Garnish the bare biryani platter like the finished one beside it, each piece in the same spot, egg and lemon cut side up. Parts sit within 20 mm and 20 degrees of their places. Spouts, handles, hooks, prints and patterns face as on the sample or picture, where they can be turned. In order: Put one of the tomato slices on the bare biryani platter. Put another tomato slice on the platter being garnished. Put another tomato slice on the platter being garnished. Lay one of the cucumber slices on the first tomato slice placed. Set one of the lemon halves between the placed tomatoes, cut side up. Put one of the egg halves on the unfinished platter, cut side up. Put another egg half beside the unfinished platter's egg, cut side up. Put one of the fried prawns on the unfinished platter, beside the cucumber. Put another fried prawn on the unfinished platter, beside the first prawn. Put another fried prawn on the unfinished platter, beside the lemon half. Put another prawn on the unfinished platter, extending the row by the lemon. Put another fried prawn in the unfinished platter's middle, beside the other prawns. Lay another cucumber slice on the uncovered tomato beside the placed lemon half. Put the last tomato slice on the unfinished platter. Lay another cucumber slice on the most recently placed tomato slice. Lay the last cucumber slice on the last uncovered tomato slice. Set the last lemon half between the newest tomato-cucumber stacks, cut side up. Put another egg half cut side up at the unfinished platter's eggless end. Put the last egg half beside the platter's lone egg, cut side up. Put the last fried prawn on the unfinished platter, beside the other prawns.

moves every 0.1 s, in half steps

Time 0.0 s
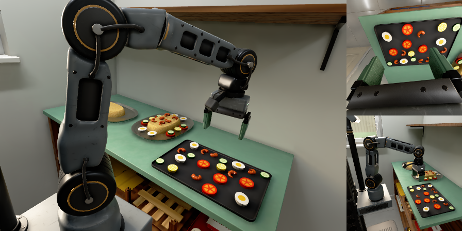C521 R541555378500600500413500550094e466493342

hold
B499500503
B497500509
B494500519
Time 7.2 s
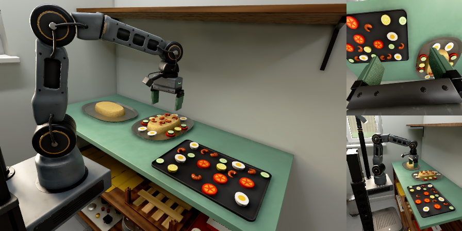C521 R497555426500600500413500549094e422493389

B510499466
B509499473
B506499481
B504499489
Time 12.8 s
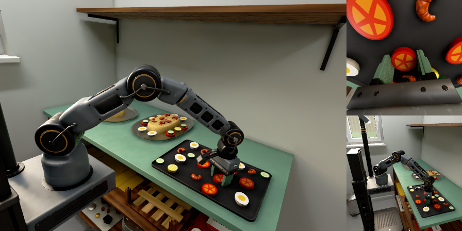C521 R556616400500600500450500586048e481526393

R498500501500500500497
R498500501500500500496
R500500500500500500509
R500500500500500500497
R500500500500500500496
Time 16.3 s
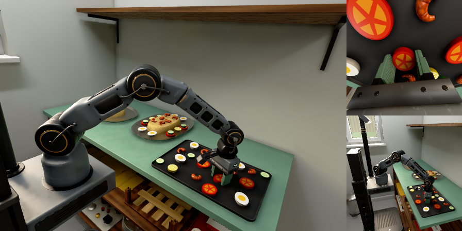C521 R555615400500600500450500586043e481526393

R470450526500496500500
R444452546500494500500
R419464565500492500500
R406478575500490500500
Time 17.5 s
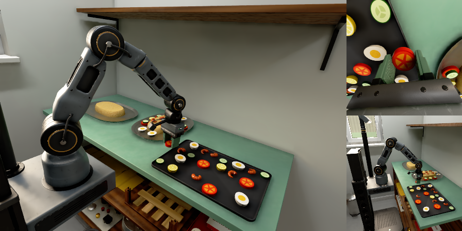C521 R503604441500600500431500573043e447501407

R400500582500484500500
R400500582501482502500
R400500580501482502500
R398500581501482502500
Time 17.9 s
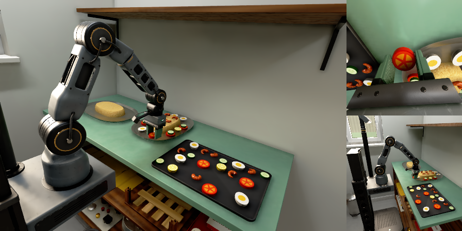C521 R482604458501600500423501564043e439499411

R399502583501482502500
R400502582501482502500
R400500582500484500500
R400500582500484500500
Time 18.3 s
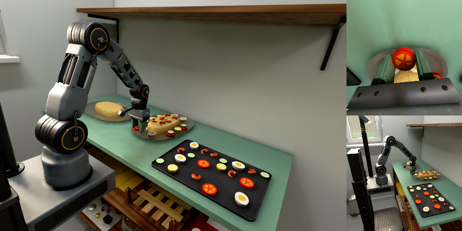C521 R462604474501600499416501554043e432500417

R399500583501484502500
R400500582501484502500
R399500585503484501500
R399502585503484501500
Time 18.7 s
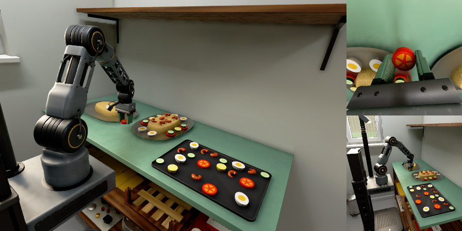C521 R443604489500600499411501545043e426503426

R400502582500486500500
R400500582500486500500
R399500583501488502500
R399502583501488502500
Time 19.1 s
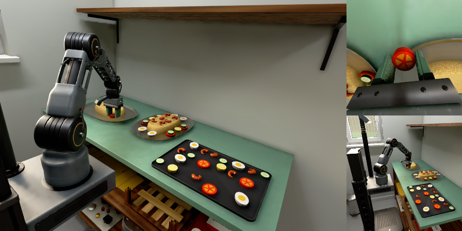C521 R422604505501600500407501536043e418509436

R405502578500490500500
R415502571500492500500
R434500555
R455500537503496501500
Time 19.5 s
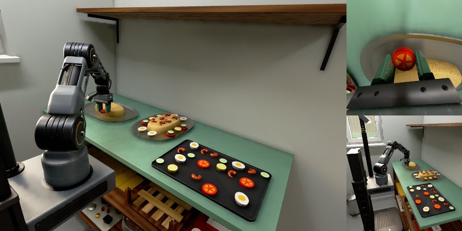C521 R404604520501600499404501530043e411518446

R477500518
hold
R501500502
hold
R501502502
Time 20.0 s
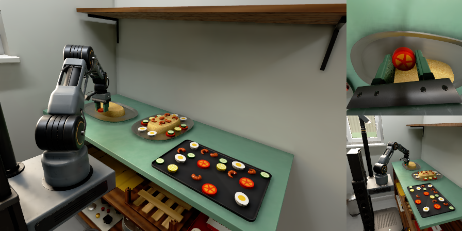C521 R399604524500600500404500528043e410520447

R502518504
R501532508
R501542506
R501542502
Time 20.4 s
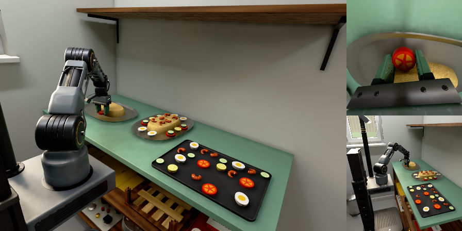C521 R399610525500600500404500528043e410523449

R502534499
R502524499
R500514500
R500506500500500500520
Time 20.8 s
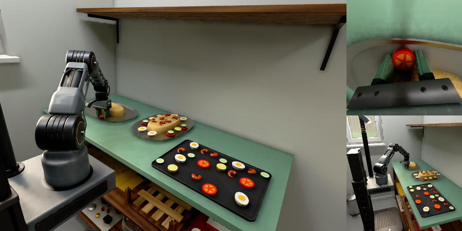C521 R400616525500600500404500528043e409525451

hold
R500500500
hold
hold
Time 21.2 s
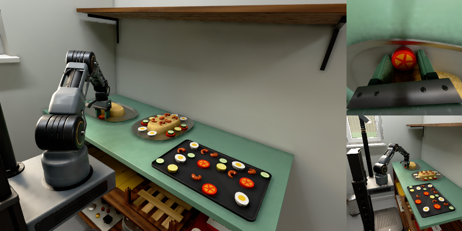C521 R400616525500600500404500528056e409525451

hold
hold
hold
R502480499500502500500
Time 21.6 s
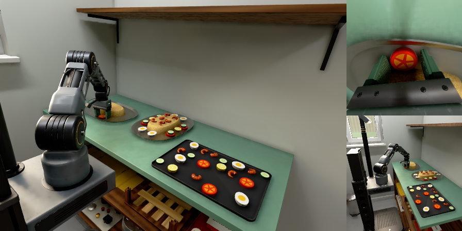C521 R400616525500600500404500528063e409525451

R506460493500504500500
R528446473500512500500
R552446449500524500500
R574456429500536500500
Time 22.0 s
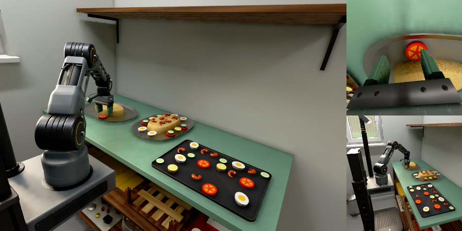C521 R407605518500600501408500540063e412517445

R586474417500542500500
R592490410498548501500
R594496409498552501500
R593498408500558500500
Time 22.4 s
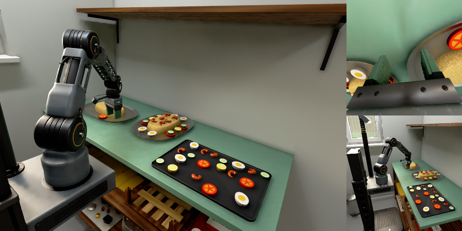C521 R426603499500600500428499569063e420506432

R593500408499560498500
R593500408497564499500
R596500409498568501500
R594500409500570500500
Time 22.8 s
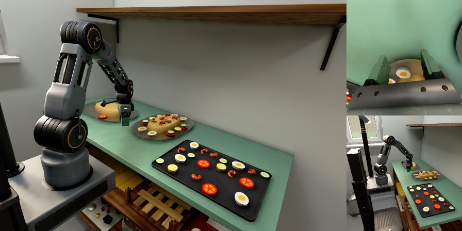C521 R443603483499600500461500592063e426500419

R594500409499570498500
R593500408499572498500
R596500409499574498500
R596500409497576499500
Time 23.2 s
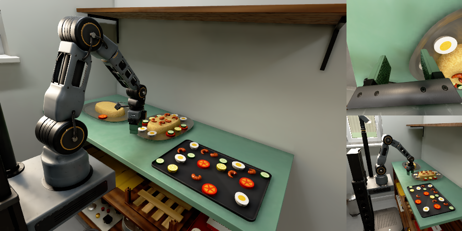C521 R465603462500600501517499598063e430497409

R596500409497576499500
R594502409500576500500
R594500409499576498500
R596500409499576498500
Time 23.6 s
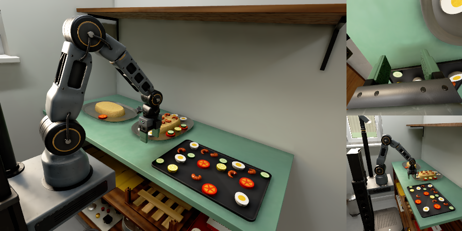C521 R481603446500600501561500579063e435496404

R596500409499574498500
R597500408499572498500
R596500409497570499500
R596500409498568501500
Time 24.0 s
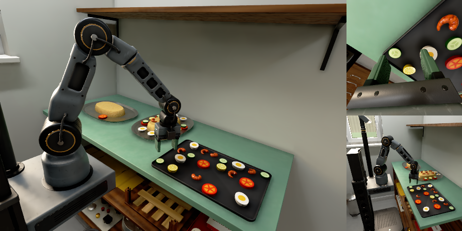C521 R503603425500600500594500534063e442498400

R597502408498564501500
R597502408499562498500
R596502409499558498500
R595504407499554498500
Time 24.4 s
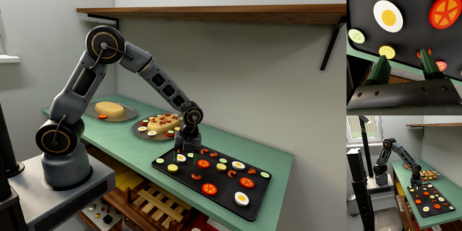C521 R522603406500600501600500491063e454502395

R596510409497550499500
R590516415497542499500
R580520424500536500500
R559526444500526500500
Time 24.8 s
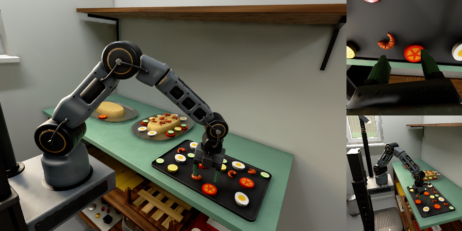C521 R540606389499600501593501463063e467510389

R537528464499516498500
R517520484499508498500
R507508495
hold
hold
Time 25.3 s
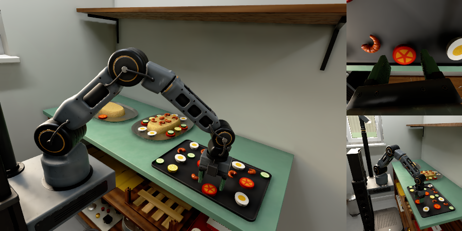C521 R543609386500600501591500458063e471514387

hold
R497518499
R497532499500500500497
R497534499
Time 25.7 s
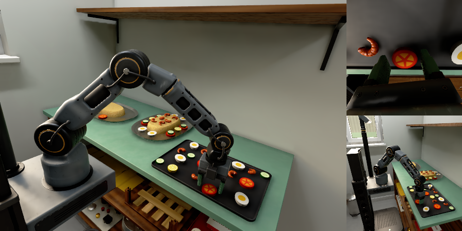C521 R543613386500600500591500458063e472516387

R497524499
R498514501
R500504500500500500497
hold
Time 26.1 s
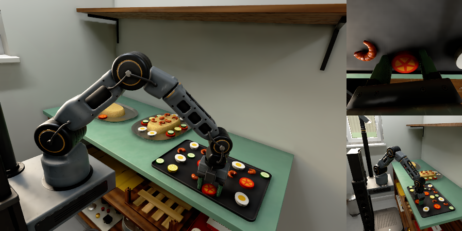C521 R542616386500600500591500458057e474517387

R500500500500500500497
R500500500
R500500500500500500497
hold
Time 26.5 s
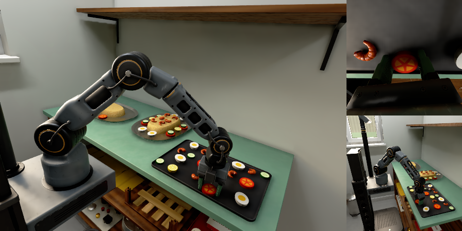C521 R542616386500600500591500458052e474517387

hold
R500500500500500500497
hold
hold
hold
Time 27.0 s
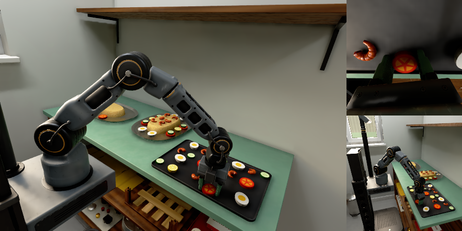C521 R542616386500600500591500458049e474517387

R500500500500500500497
R500500500500500500496
hold
hold
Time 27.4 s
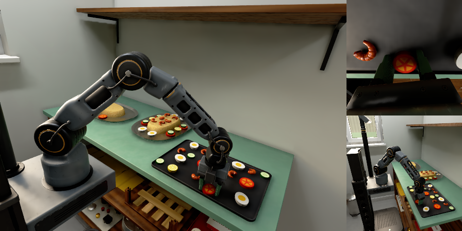C521 R542616386500600500591500458046e474517387

hold
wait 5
R498480501
R495460504500498500500
R479444522500492500500
